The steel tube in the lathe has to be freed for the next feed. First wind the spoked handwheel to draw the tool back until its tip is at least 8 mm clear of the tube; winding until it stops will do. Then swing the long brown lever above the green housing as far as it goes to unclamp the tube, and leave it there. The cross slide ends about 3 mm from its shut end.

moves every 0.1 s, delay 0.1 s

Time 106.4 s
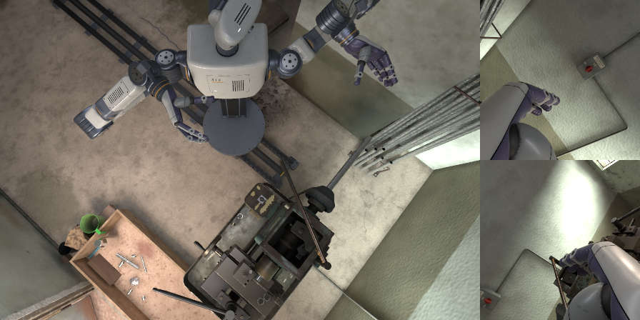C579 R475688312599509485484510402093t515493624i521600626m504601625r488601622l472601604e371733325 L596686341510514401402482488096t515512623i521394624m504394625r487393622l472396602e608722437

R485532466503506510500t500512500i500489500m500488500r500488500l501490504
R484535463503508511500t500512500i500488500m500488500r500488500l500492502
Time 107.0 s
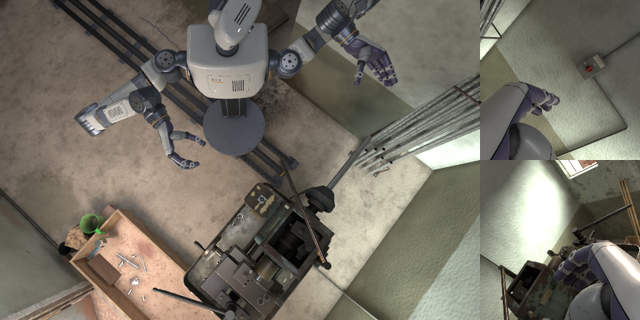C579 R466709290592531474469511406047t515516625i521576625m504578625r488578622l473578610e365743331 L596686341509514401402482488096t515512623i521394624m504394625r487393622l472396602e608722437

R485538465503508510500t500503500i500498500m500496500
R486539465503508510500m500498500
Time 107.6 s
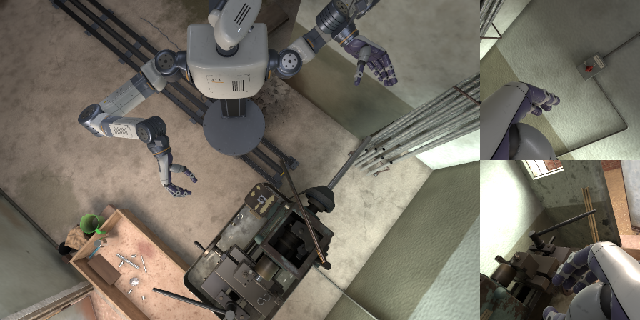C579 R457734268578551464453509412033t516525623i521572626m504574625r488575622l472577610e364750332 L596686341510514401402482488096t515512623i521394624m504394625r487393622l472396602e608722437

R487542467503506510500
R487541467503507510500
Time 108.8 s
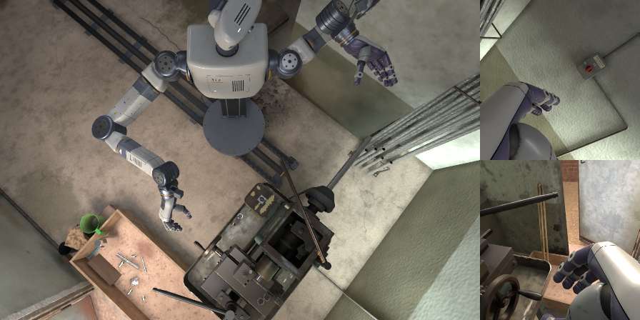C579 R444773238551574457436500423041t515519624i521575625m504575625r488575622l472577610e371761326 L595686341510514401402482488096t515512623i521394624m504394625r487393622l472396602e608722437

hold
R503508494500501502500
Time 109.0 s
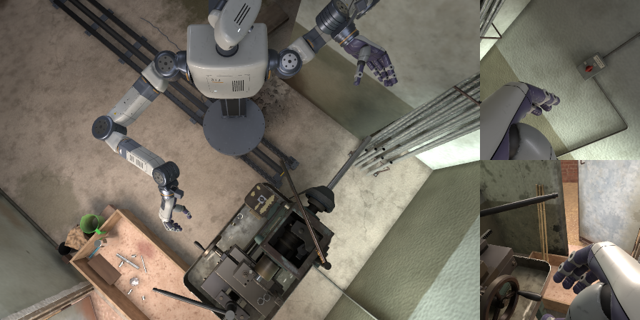C579 R444773238551574457436500423041t515519624i521575625m504575625r488575622l472577610e371761326 L596686341510514401402482488096t515512623i521394624m504394625r487393622l472396602e608722437

R506517487500501506500
R509528479500501509500
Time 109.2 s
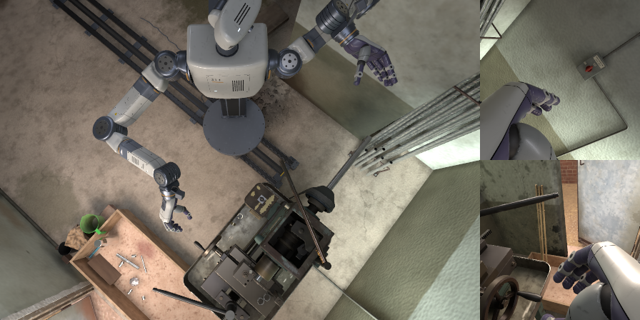C579 R445775237549575457435498424041t515519624i521575625m504575625r488575622l472577610e372761325 L595686341510514401402482488096t515512623i521394624m504394625r487393622l472396602e608722437

R511534474500502512500
R512538472500502513500
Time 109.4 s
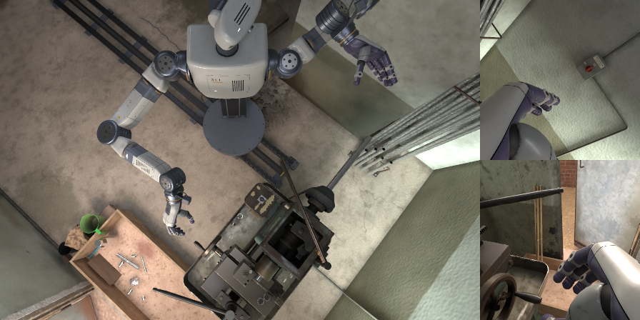C579 R447781232544579456435494424041t515519624i521575625m504575625r488575622l472577610e376763322 L595686341510514401402482488096t515512623i521394624m504394625r487393622l472396602e608722437

R512538472499502513500
R511538473499502513500
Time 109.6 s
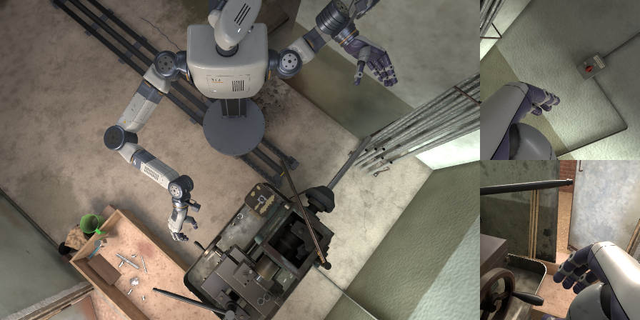C579 R449789226535582456435488425041t515519624i521575625m504575625r488575622l472577610e381765318 L596686341510514401402482488096t515512623i521394624m504394625r487393622l472396602e608722437

R511539473499502513500e533507482
R511539474499502513500e533497481
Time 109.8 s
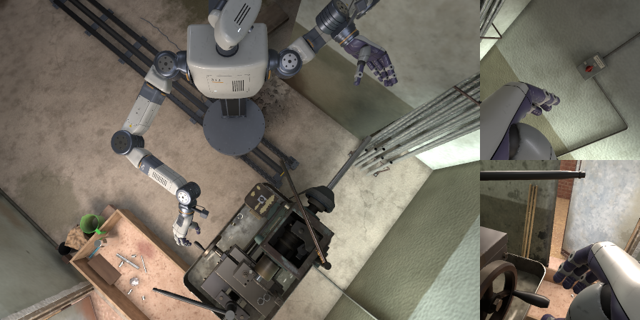C579 R451797221527585455436481426041t515519624i521575625m504575625r488575622l472577610e388767314 L595686341510514401402482488096t515512623i521394624m504394625r487393622l472396602e608722437

R509540475499502513500e533488480
R507535479499502511500e532487482
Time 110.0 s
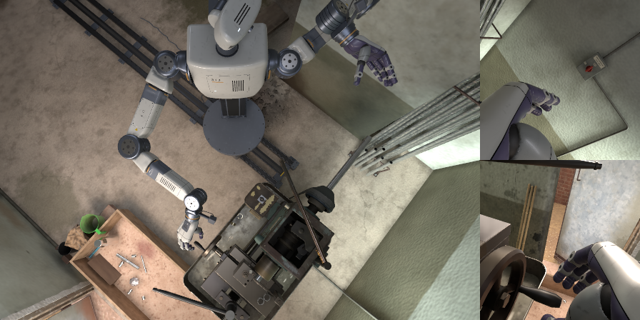C579 R453806215519587454437475427041t515519624i521575625m504575625r488575622l472577610e394767311 L595686341510514401402482488096t515512623i521394624m504394625r487393622l472396602e608722437

R504529483500502509500e529489486
R502520488500501507500e523492490
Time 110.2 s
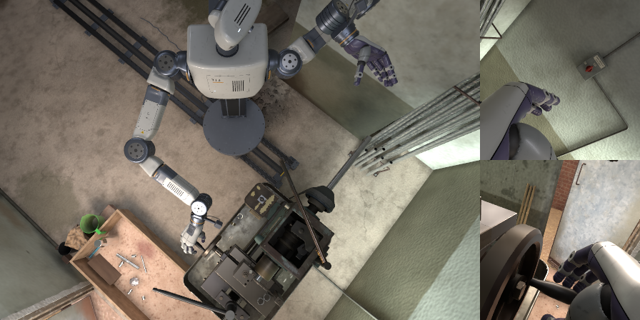C579 R454813211511588454438470428041t515519624i521575625m504575625r488575622l472577610e401764307 L596686341510514401402482488096t515512623i521394624m504394625r487393622l472396602e608722437

R501514492500501505500e516495494
R501507496
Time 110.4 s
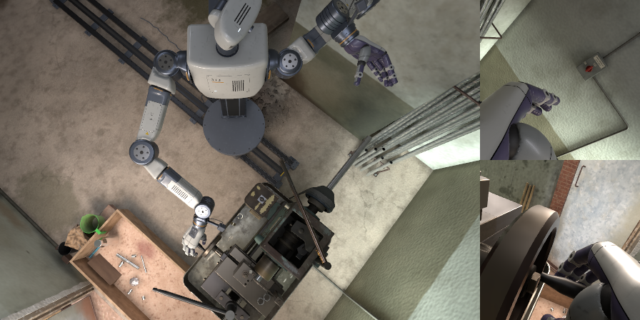C579 R454817209507588454439467428041t515519624i521575625m504575625r488575622l472577610e406763305 L596686341510514401402482488096t515512623i521394624m504394625r487393622l472396602e608722437

R501503499500500501500
hold
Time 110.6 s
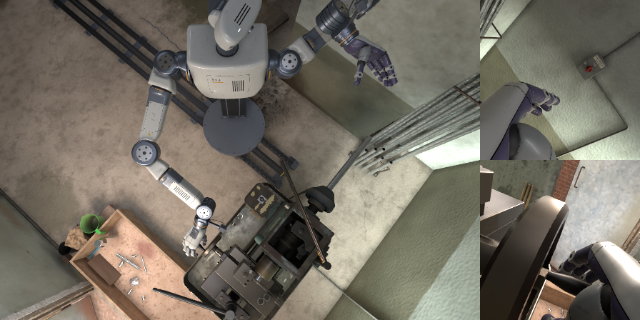C579 R454818208506588454439466428041t515519624i521575625m504575625r488575622l472577610e408762304 L596686341510514401402482488096t515512623i521394624m504394625r487393622l472396602e608722437

R500500500
hold
Rt501507500i501493501m500493501r499491501l500486500
Ri501485497m500486495r499486496
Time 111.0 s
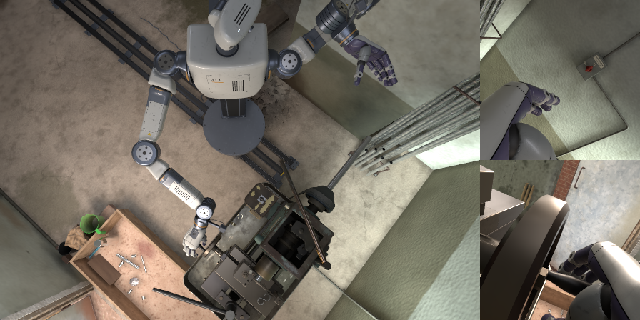C579 R454818208506588454439466428040t515519624i521574625m504575625r488575622l472577610e408762304 L595686341510514401402482488096t515512623i521394624m504394625r487393622l472396602e608722437

Ri501485497m500486495r500486496l500486499
Ri500486495m501486494r501486495l502487497
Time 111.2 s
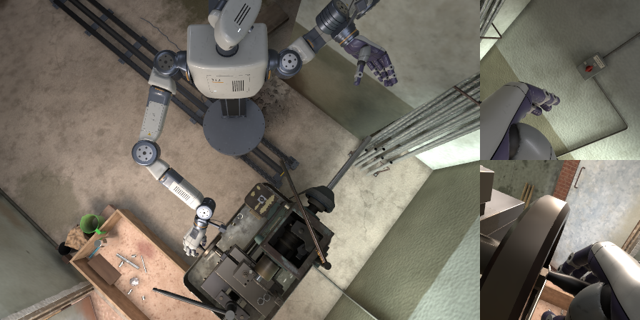C579 R454818208506588454439466428029t516524624i522567625m504568625r487567622l472567610e408762304 L596686341510514401402482488096t515512623i521394624m504394625r487393622l472396602e608722437

Ri499486494m501487493r502487494l503488497
Ri498487493m501488492r502488493l504489496
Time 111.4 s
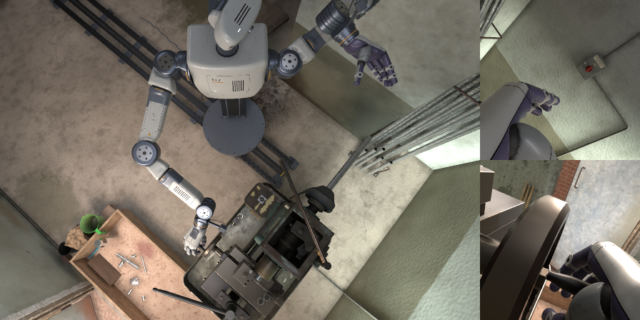C579 R454818208506588454439466428018t516526624i522558622m504559620r487559618l473559609e408762304 L595686341510514401402482488096t515512623i521394624m504394625r487393622l472396602e608722437

Ri498487493m500488492r502488493l505489495
Ri499488492m500489491r501489492l505490494
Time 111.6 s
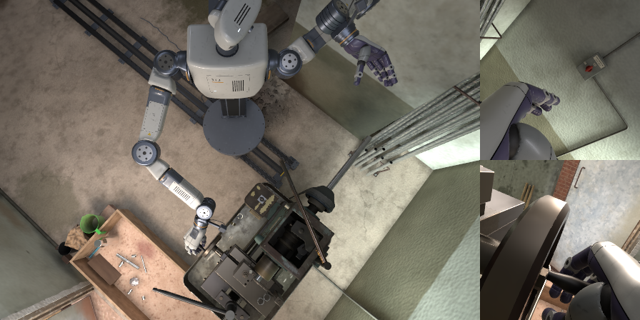C579 R454818208506588454439466428008t516526624i521548618m505550615r489550613l475552606e408762304 L595686341510514401402482488096t515512623i521394624m504394625r487393622l472396602e608722437

Ri500490492m500490490r501489491l504490494
Ri500494494m500491490r501490491l503492494
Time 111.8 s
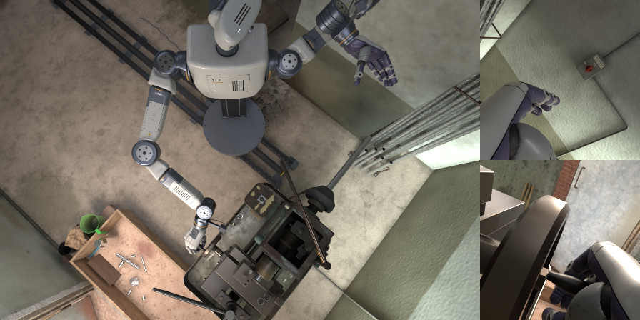C579 R454818208506588454439466428000t516526624i520541613m505543610r490542609l479544603e408762304 L595686341510514401402482488096t515512623i521394624m504394625r487393622l472396602e608722437

Ri499496495m501493490r501491490l502495495
Ri499498495m500495492r501494492l502497496
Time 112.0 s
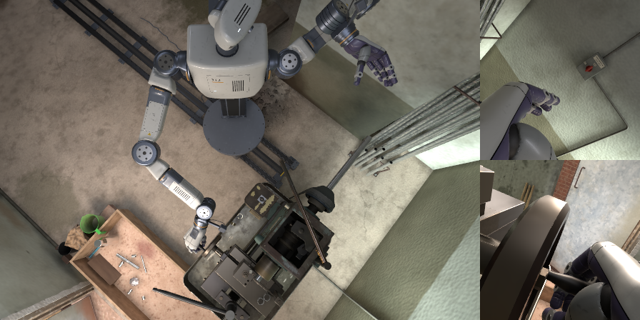C579 R454818208506588454439466428000t516526624i520535608m505537603r490536603l479538599e408762304 L595686341510514401402482488096t515512623i521394624m504394625r487393622l472396602e608722437

Ri500498496m500498494r501496493l502499497
Ri500498496m500500495r500498494l502499496 Lt500495501i500505501m500506500r500506500l500504502
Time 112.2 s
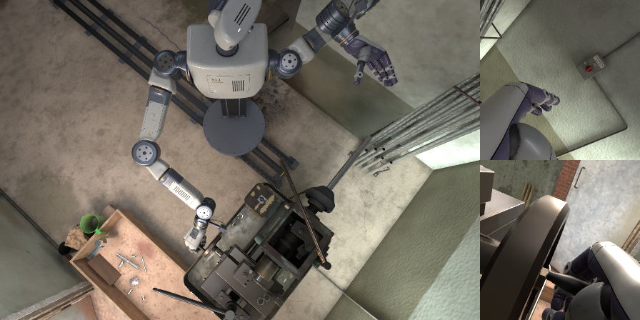C579 R454818208506588454439466428000t516526624i519534605m506533597r491531597l480536595e408762304 L595686341510514401402482488096t515512623i521394624m504394625r487393622l472396602e608722437

R497497496i500498495m500500495r500499495e500493499 Lt500489501i500512501m500512500r500512500l500509505
R493493492m500500495r500500495l502499496e501486497 Lt500487501i500514501m500512500r500512500
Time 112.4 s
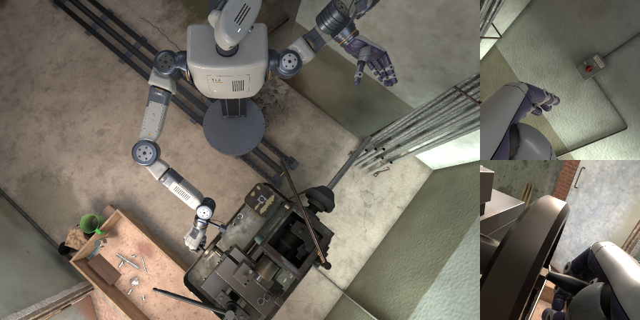C579 R454818208506588454439466428000t516526624i519533602m505532593r491530593l480534592e408762304 L595686341510514401402482488096t515509624i521398625m504397625r487397622l472398604e608722437

R491483489i500499496m500501495r500500495l502499496e499476497 Lt500487500i500511500m500512500r500512500l501506503
R493475491i500499496r500500495l502499496e497474498 Lt500488500i500511500m500512500r500512500l501509503
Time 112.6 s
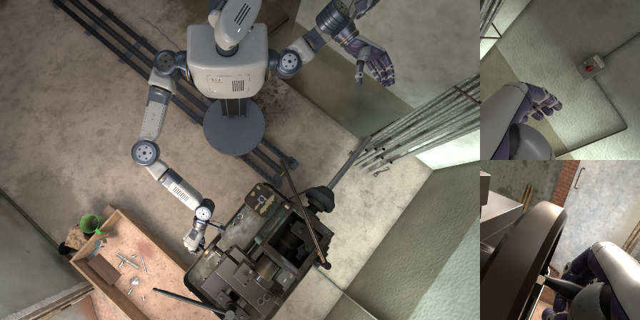C579 R453817206506588453439466428000t516526624i519532599m505532590r491530591l480534591e409760304 L595686341510514401402482488081t515502624i521406626m504404625r487404622l472403606e608722437

R499464499i500500496m501500495r500500495l502499496e494474499 Lt500488500i500511500m500512500r500512500l501510502
R507456509t496504498i500499495m501499493r500500495l502500496 Lt500487500i500511500m500512500r500512500l500511501
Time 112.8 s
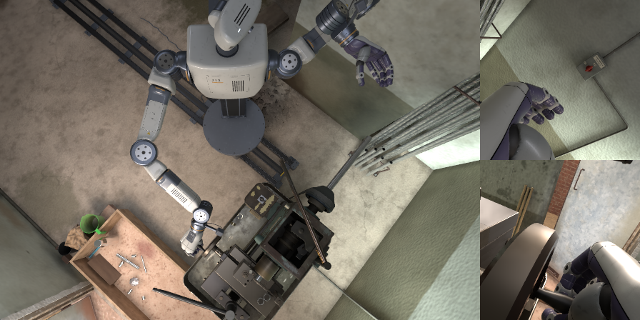C579 R451811204505588453439466428000t516525624i519532597m505535590r491530587l480533588e408753303 L595686341510514401402482488063t515492624i521415626m504414625r488413622l473410609e608722437

R519459522m501496490r500500495l502500496 Lt500496500i500501500m500501500r500505500l500507500
R529466533i500496493m501495490r500498493l502500496 Lt501485498i500507499m500503499r500505500l500506500
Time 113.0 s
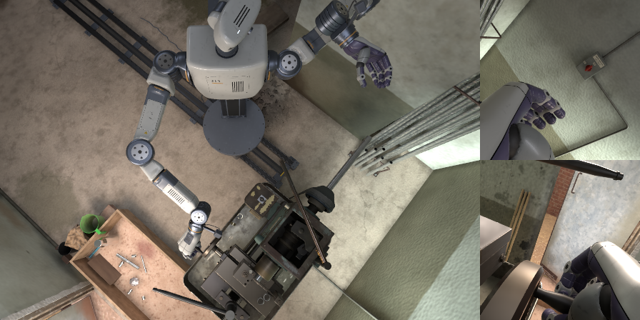C579 R450805204505588453439466429000t515526624i520533597m506536590r491531587l480533586e407750303 L595686340509514402402482488052t515487624i521420626m504419625r488419622l473415609e608722437

R532481537t499500500i500497493m500495491r500500497l502500496 Lt500498500i500504500m500504500l500504500
R532495535i500500498m500495492r500500499l502500496 Lt500496500i500504500m500503500
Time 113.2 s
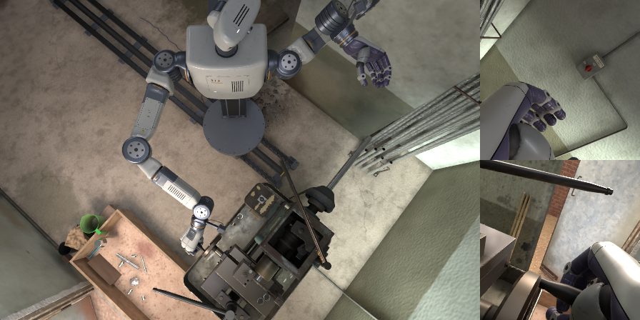C579 R456799210506588453439466428000t512529622i519531593m506534586r491530582l481532583e406747303 L595686341510514401402482488047t515483624i521421625m504419625r488421622l473419609e608722437

R529510532500500500500i500501500m499495493r500500501l502500496 Lt501485497i500510499m500507499
R527520530i500501502m499495495l502500496 Lt500502500i500499500m500501500
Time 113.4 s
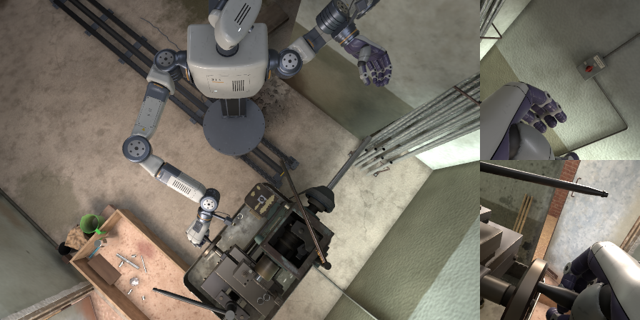C579 R461798217505588453439466428000t512528623i519530591m506533586r491530581l481532581e406746303 L596686341510514401402482488040t515480624i521425625m504423625r488424622l473421609e608722437

R523529526l502500496 Li500498500
R512540515m500502503e514512497
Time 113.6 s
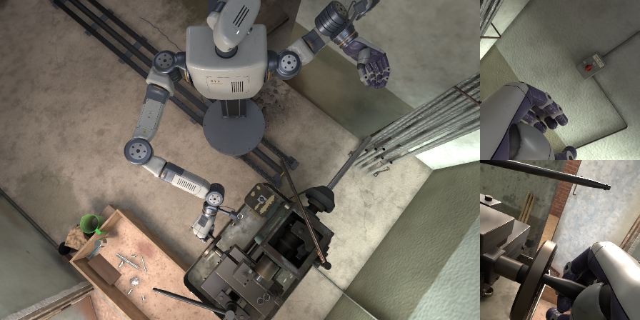C579 R467802222506588453439466428000t512528623i519531592m505530581r491530581l481532579e408748302 L595686340510514402402482488028t516471623i521430625m504426625r488424622l473422609e608722437

R502547502i499497498m501505507e512512498
R491546489i499496496m501505507
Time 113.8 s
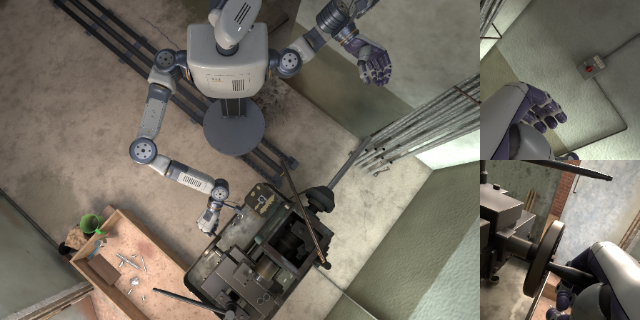C579 R470809226506588453439466429000t512528623i520533595m505530582r491530582l481532577e411751302 L596686342510514401402482488040t515480624i521425625m504425625r488424622l473422609e608722437

R482538480i499496496m500503504
R476530473i500499498m500500499
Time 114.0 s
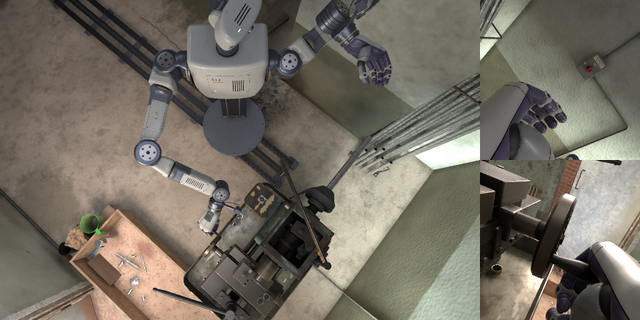C579 R468818224506588453439466428000t512528623i519530593m506533587r491530582l481532577e413753301 L596686341510514401402482488041t515481624i521425625m504424625r488424622l473422609e608722437

R473513468i501501500 L498499498500502496500
R469501465m500499499 L495498495500505492500
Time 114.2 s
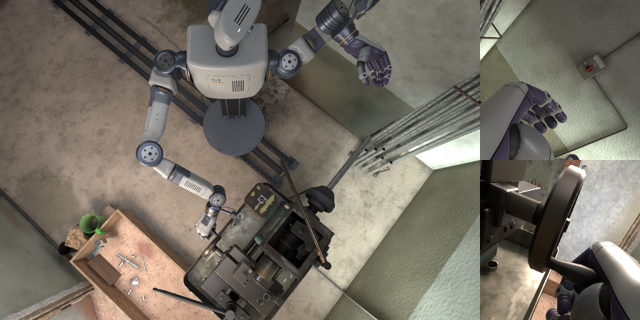C579 R464824220506588453439466428000t512527623i519529592m506534588r491530582l481532577e413757302 L595686341510514401402482488041t515481624i521425625m504424625r488424622l473422609e608722437

R466479460 L491498490500508488500
R466466464i500501501 L487497488500509485500
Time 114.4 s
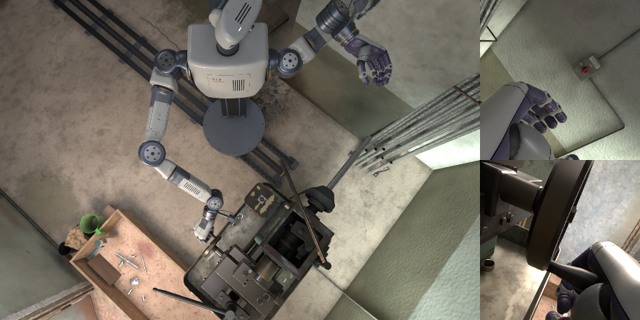C579 R461826215505587451440463429000t511524623i519530592m506533587r491530582l481532577e414759302 L595686341507513401401487491041t515481624i521425625m504424625r488424622l473422609e609723437

R480462480 L486497490499510484500
R489454491 L489498493499511484500
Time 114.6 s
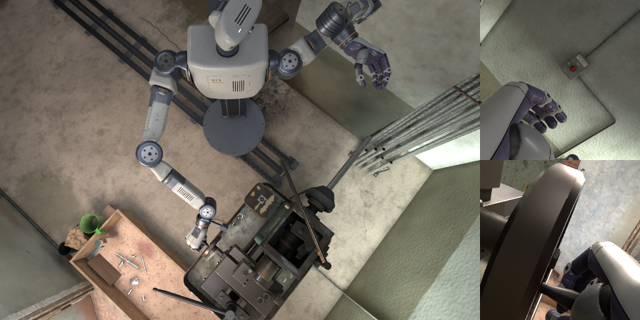C579 R454820207505588452439464429000t512526623i520531592m506533587r491530582l481532577e412756302 L592685338502513401400497497041t515481624i521425625m504424625r488424622l473422609e611726434

R502452502 L492499494499511484500
R512453512i500498497m500499497 L491500493499511483500
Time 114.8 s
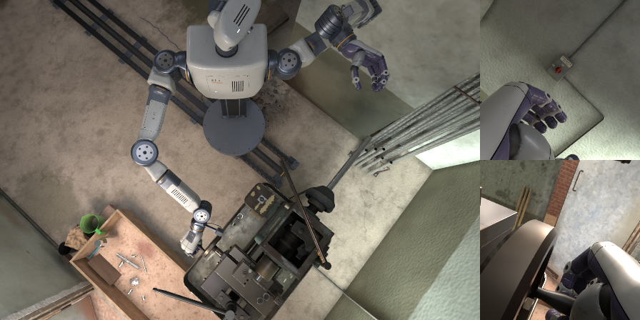C579 R450813204505588453439465429000t512526623i520532595m506534589r491531584l481532577e409751302 L590685336496513401400508505041t515481624i521425625m504424625r488424622l473422609e614730432

R525460526i499495493m500497493r500497494 L490500494499510484500
R532468535i499494491m501495490r500496491 L492500496499510484500
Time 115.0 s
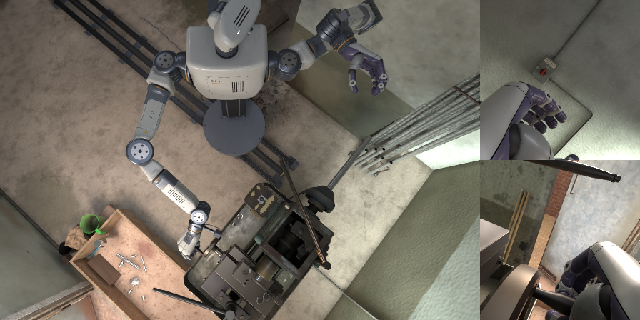C579 R451805205505588453439466429000t512527623i520534596m505536590r491532585l482532577e407746303 L587685334490514401403520513041t515481624i521425625m504424625r488424622l473422609e617735429

R532484536i499494492m501495491r500498496 L493500495499510484500
R530499533m501496493r500501500 L491501491500511484500
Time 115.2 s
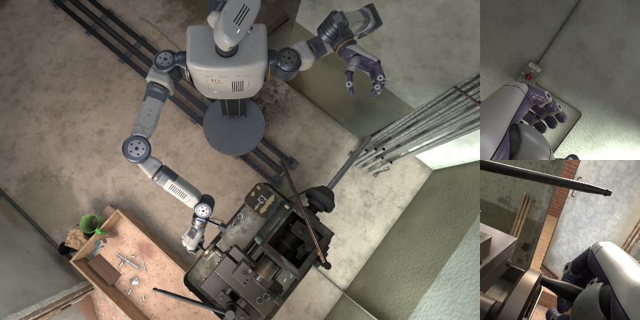C579 R457798212506588453439466428000t512528623i519531592m506533586r491530581l481532576e407743303 L585685333485515402407531519041t515481624i521425625m504424625r488424622l473422609e618738427

R527514530i500496496m500499497r500501502 L489501490500511484500
R524525528i500498498m500502503r500501502 L490502492499511484500
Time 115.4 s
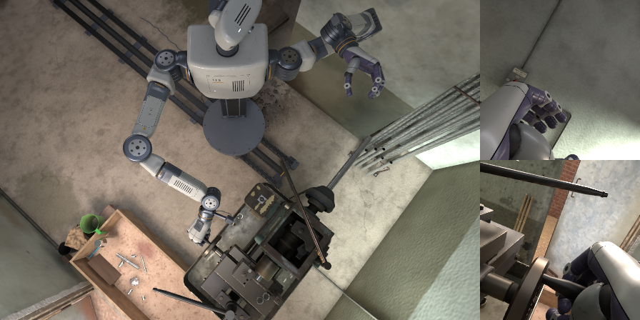C579 R463798218506588453439466429000t512528623i519529591m506530582r491529580l481532576e408742302 L583685331479517404413542526041t515481624i521425625m504424625r488424622l473422609e619742425

R518536522i501500500m499504507 L491503494499511484500
R510542512i500501502 L491505494499510484500
